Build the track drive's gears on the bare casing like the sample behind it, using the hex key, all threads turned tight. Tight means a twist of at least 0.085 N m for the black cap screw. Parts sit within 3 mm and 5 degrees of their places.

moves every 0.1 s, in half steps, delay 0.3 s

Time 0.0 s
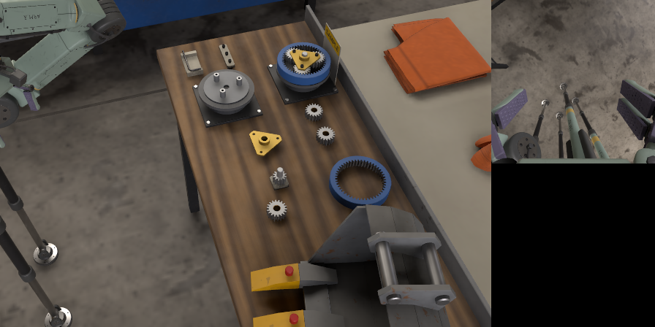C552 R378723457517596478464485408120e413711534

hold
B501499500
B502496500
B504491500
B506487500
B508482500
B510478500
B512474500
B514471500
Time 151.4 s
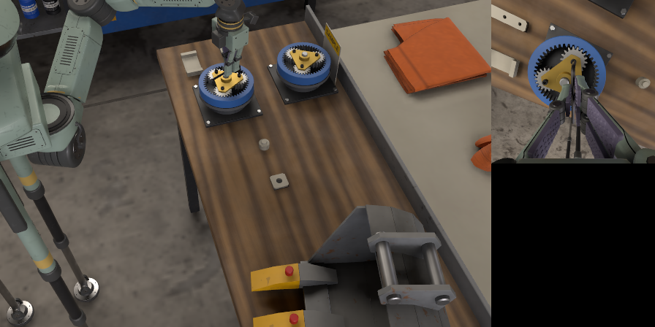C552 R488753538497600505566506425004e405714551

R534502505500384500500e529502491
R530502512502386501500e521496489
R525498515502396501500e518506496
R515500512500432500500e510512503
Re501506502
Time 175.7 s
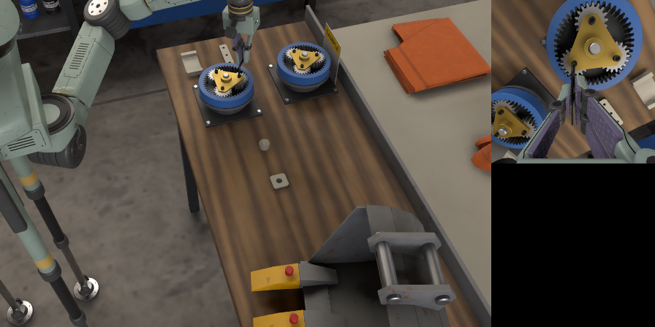C552 R497757552504600495407506536004e411728556

R501488498
R498488501500490500500
R486490505500454500500
R471494507500414500500
R462496504500392500500
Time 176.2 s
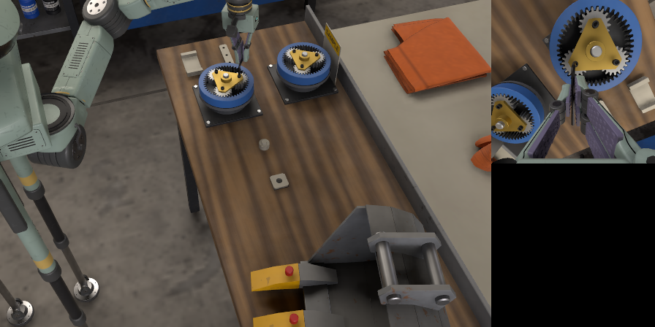C552 R497755552505600495404506529004e410726556

R461494498500386500500
R461494492499386502500
R462494488499390502500
R463496484499390502500e469478494
R466496479499390502500e481498501
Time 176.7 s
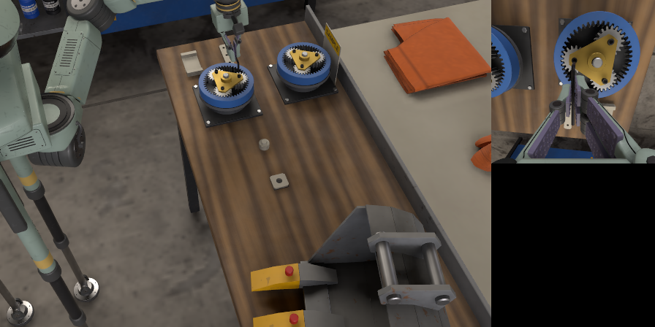C552 R491753553507600499406507466004e400720556

R473498476499386502500e488496499
R477496476499386502500e495492495
R484496475499390502500e502488492
R490500477499388502500e505492495
R495502478499390502500e514490495
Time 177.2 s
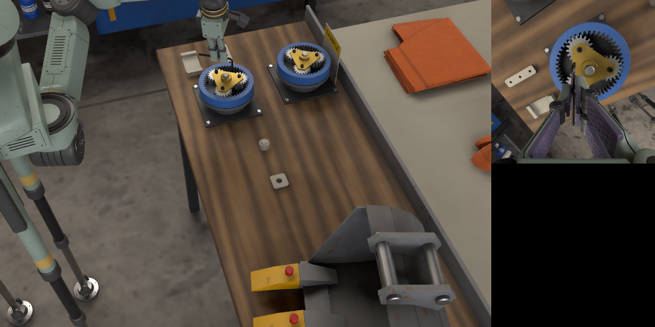C552 R481752548504600506490506401004e392715554

R503502480502390501500e521500499
R508500484502390501500e520496495
R511502488500386500500e523502498
R514502493499388502500e522498495
R518504501500390500500e523506500
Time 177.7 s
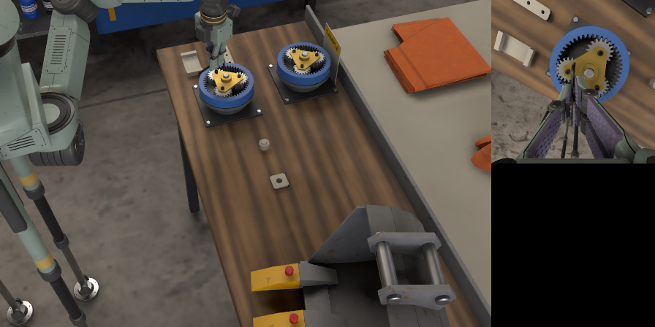C552 R479752542497600506579507439004e394713553

R522506504500390500500e519500497
R523506508500388500500e513488491
R521502516502390501500e513498497
R519500522502394501500e510504501
R512502516500434500500
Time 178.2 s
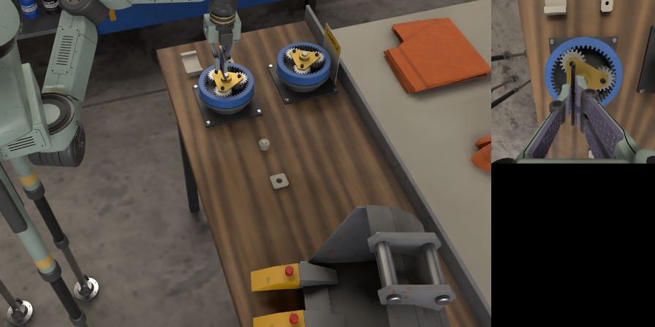C552 R483753541493600500593507537004e400713552

hold
hold
hold
R498502499500500500500
R498506499
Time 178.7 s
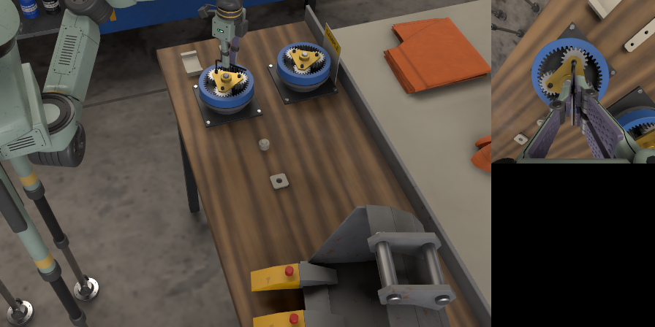C552 R487753544494600495547507588004e402712551

R498508499
R500510500
R498508499500508500500
R497504495500520500500
R491504487500548500500
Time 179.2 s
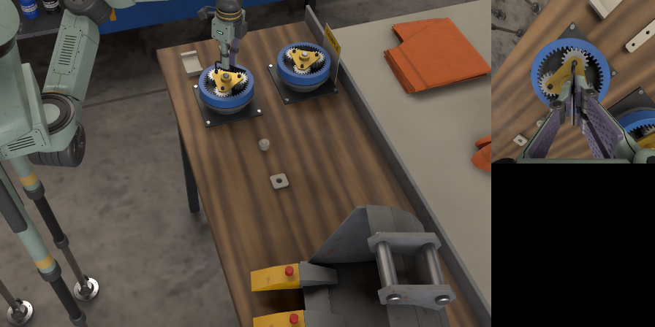C552 R486755544494600496547506588004e402713551

R484502481500578500500
R476500481500602500500
R471500484499612502500
R467500491498616501500e489538520
R465500499498618501500e477534519
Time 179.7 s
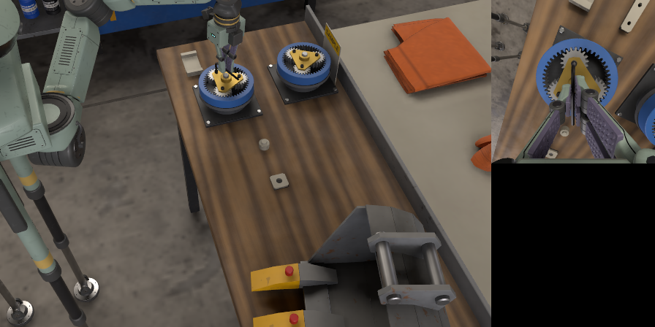C552 R484756541493600499580506560004e402715553

R465500507498616499500e464514511
R467500514500620500500e459508508
R472500522500618500500e459506506
R476500527500620500500e466522510
R484500531502616499500e469518508
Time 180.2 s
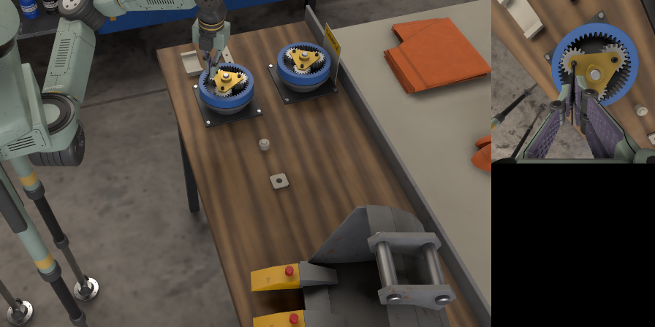C552 R476756539496600505595506469004e396722557

R491500535502614499500e473518507
R499500535501612498500e479508503
R505500534501614498500e487510503
R512500532501614498500e492500500
R519500530501612498500e501506502
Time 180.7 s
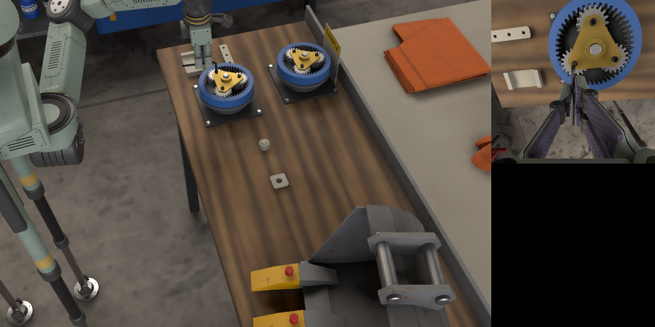C552 R470756547503600506508506400004e387727559

R524500525501612498500e508500500
R529500522501616496500e520504501
R535500515499618496500e523496498
R537500508499618498500e532494496
R535500499501618496500e534490495
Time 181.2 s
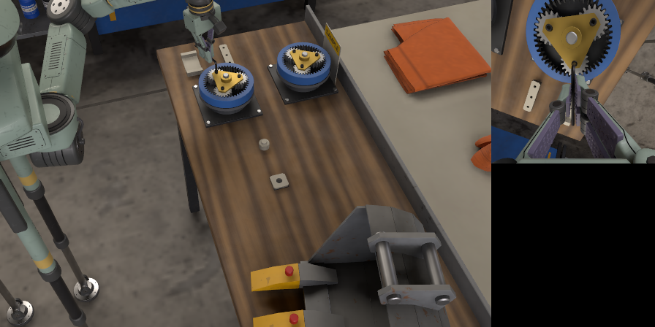C552 R474756555506600500418505444004e386728560

R536500491501620496500e539492494
R533500484499618498500e539490492
R528500478499618498500e543502495
R521500476499602498500e535512499
R513500481499582498500
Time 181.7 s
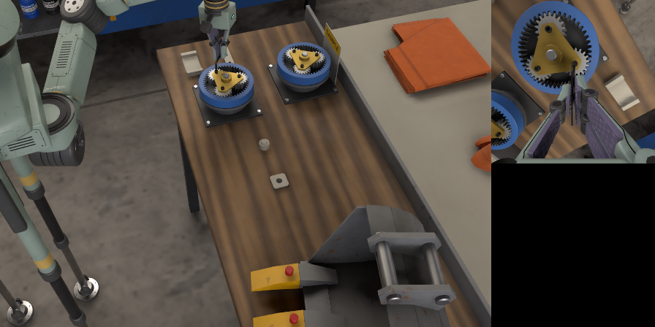C552 R483756555503600494412505547004e395726559

R507494487499550498500
R503486495
R496484507500470500500
R486492521500422500500
R479498526500394500500
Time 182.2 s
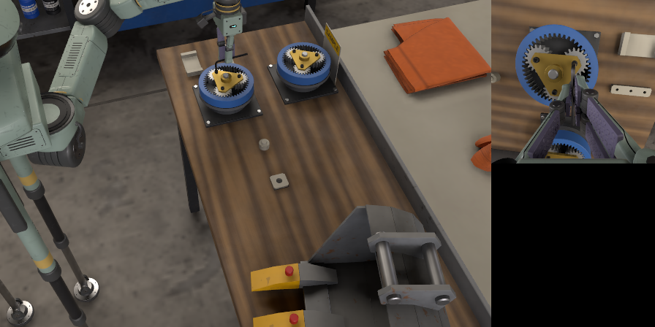C552 R487756551498600493464506593004e404728558

R474500520500388500500
R471500515502388501500
R467500508499386502500
R467498502499386502500
R468500496500386500500
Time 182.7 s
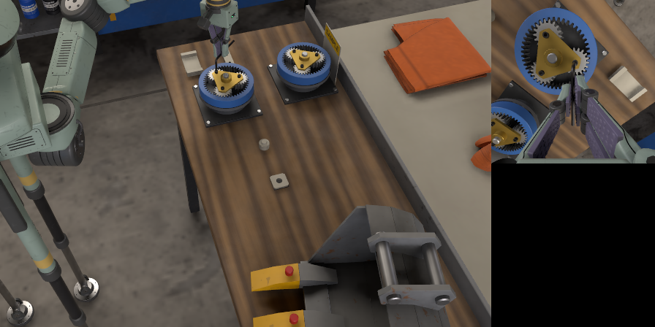C552 R482754556504600494409506542004e396724558

R470500488500388500500e463488492
R472500482499388502500e477508502
R477500477499388502500e487508503
R482498473499386502500e494500500
R490500468499388502500e506502502
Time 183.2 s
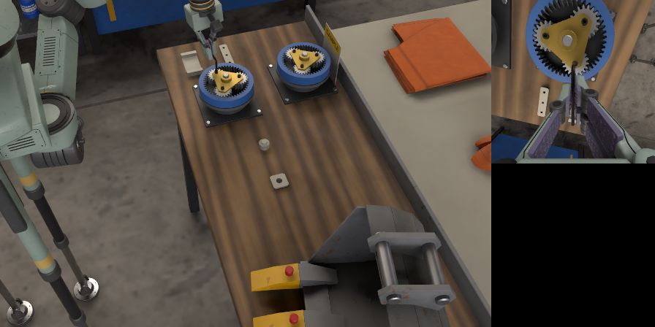C552 R474754554508600501418507443004e383717555

R496500468500386500500e513496499
R502500468500386500500e519492497
R509498467499386502500e525482492
R515500473499388502500e533484492
R521502476500388500500e536484491
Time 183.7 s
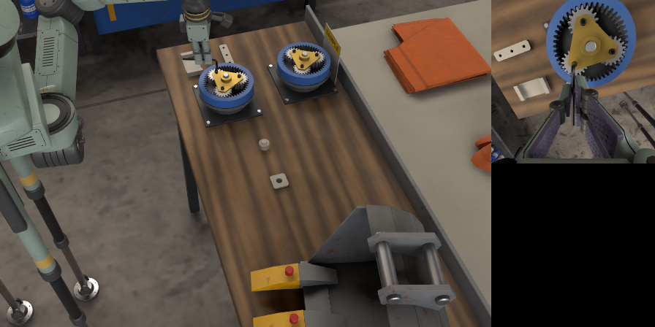C552 R471754547503600507508507401004e382717555

R524500479500386500500e539490494
R529500485500388500500e544500497
R531500492500388500500e543498495
R532502498500386500500e537494491
R532498504502386501500e536502497
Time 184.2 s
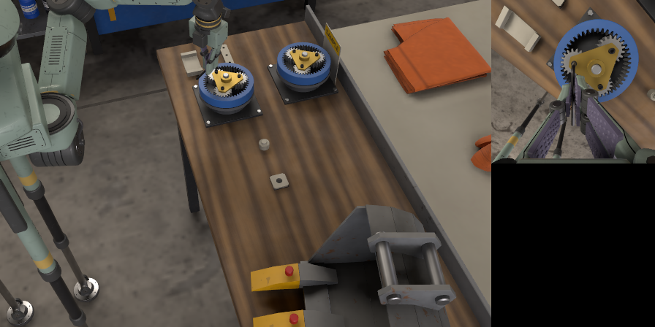C552 R476753540496600506590506456004e391713553

R532500511502386501500e532506498
R528502518500386500500e519492492
R521500522500386500500e507480487
R512498518500420500500
R506500508500464500500
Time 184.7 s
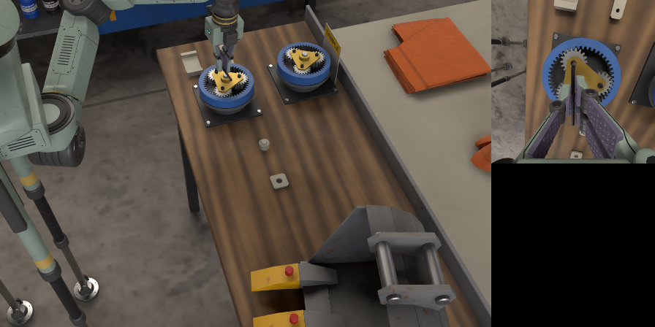C552 R484754541492600499583507555004e401714552

hold
hold
R498502499
R498504499
R498508499500498500500
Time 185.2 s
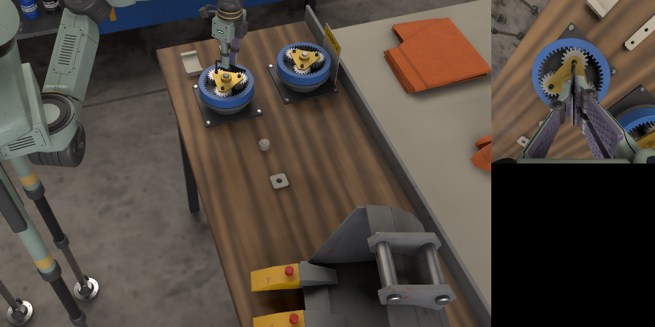C552 R487754544494600496550507586004e402711550

R498508499500500500500
R498508499500508500500
R497504495500520500500
R490504489502548501500
R484502483502580501500
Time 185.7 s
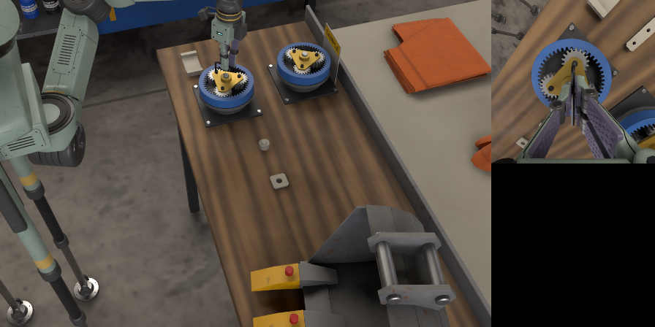C552 R486755544494600496550507587004e402711551

R476502481500602500500
R469502486498614499500
R465500493498618501500
R465500499499618502500e479544524
R467500508499616502500e473534518
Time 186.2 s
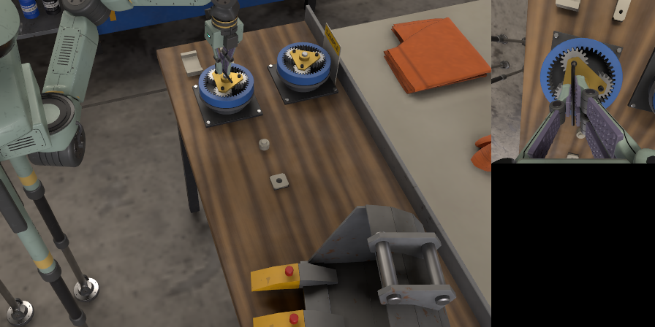C552 R482756540493600502592505540004e401714553

R467500514500618500500e462518511
R471500523500618500500e459510508
R478500527502618501500e461510506
R486500531502618501500e475526510
R491500533500614500500e475522508
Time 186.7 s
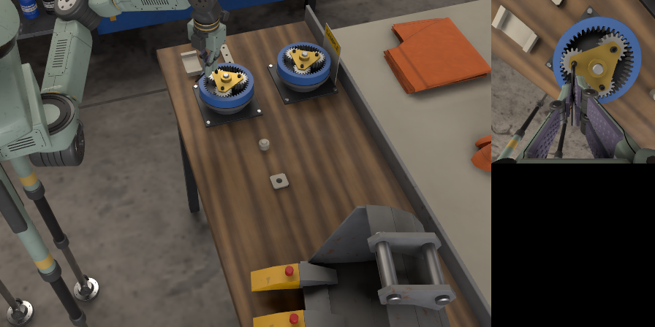C552 R473756541499600507578505437004e393723558

R499500535500612500500e482516506
R505500534502612499500e487506503
R512500532501614498500e497510503
R519500530501612498500e502500501
R524500525501616498500e511492497
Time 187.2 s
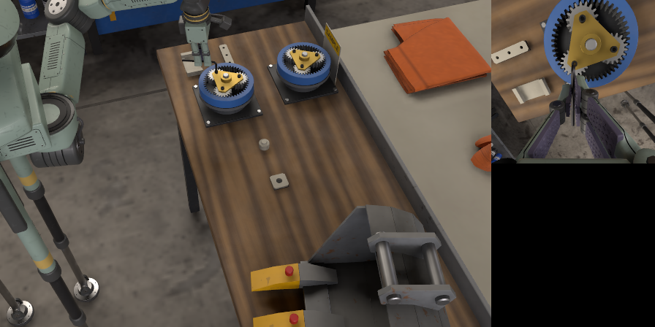C552 R470756549505600505483506402004e385728560

R530500518501616496500e519492497
R534500513501618496500e528492497
R536500505501620496500e538496497
R536500497501616498500e541490494
R536500491501616498500e543494495
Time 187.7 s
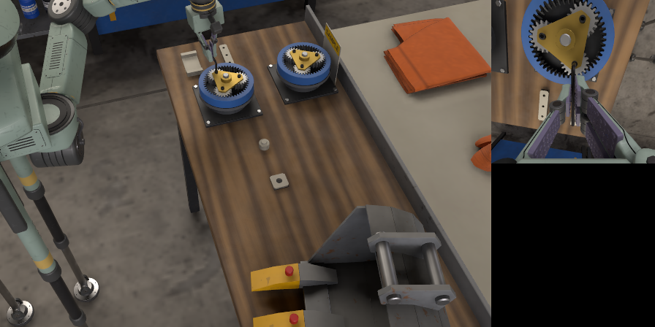C552 R476756556507600497406505466004e387728560

R531500483499618498500e543498495
R526500478499616498500e537496493
R521500476499604498500e533500494
R511500480501580498500
R505494487499548498500
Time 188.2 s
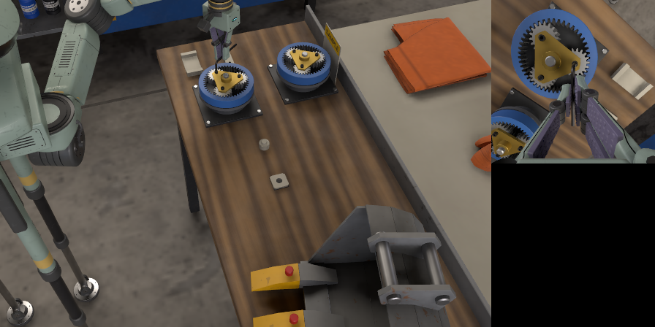C552 R485756554501600492427506568004e398726558

R502486494
R496484507500472500500
R488492522500424500500
R481498526500394500500
R474500522500384500500
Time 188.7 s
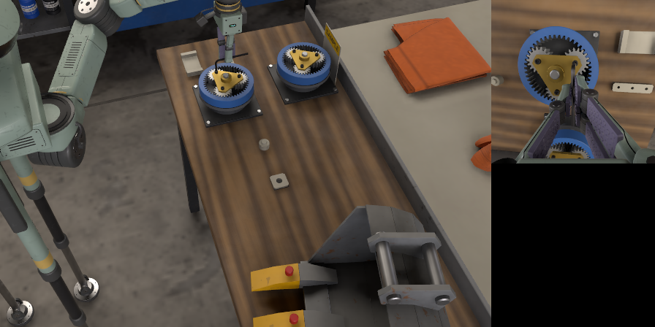C552 R487754551498600492466507594004e404726557

R471500515500386500500
R468500510499388502500
R468500502499388502500
R468498496500386500500e454482492
R470498490500388500500e463498499
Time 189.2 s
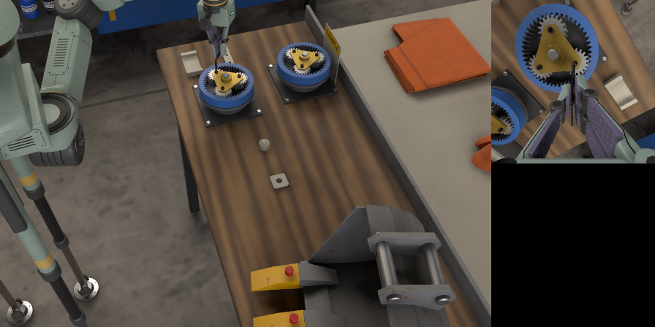C552 R481754556505600494404507526004e393721557

R471500484499388502500e473504501
R477500477499388502500e485508502
R480500472499386502500e490500499
R487500470500386500500e499494498
R494500469500388500500e510498501
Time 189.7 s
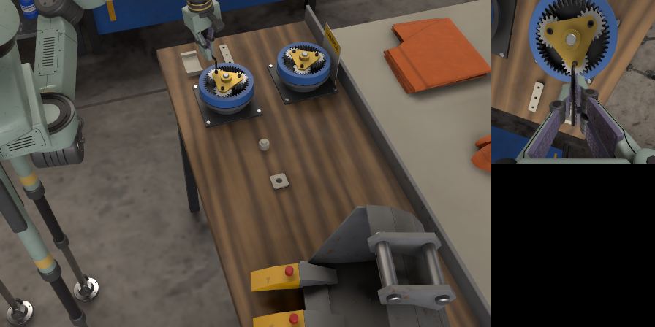C552 R473754553508600502429507430004e382717555

R502500468499386502500e519492497
R508500469498384501500e528488495
R514500471500386500500e536492497
R519500474500388500500e537488493
R524500479500388500500e538480487
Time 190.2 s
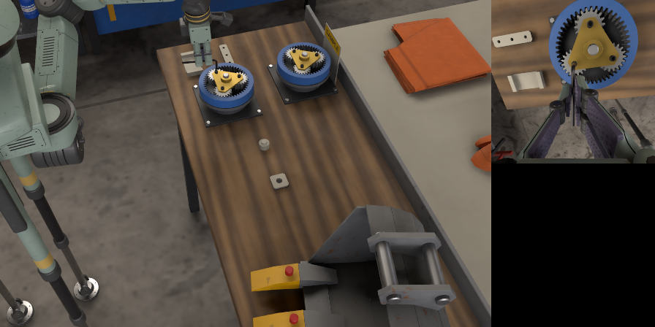C552 R471754545502600507525507403004e383717555

R529498483500386500500e542486490
R532500490500384500500e543492493
R532502498500388500500e542504497
R532500504500386500500e538504497
R530500510500384500500e533498494
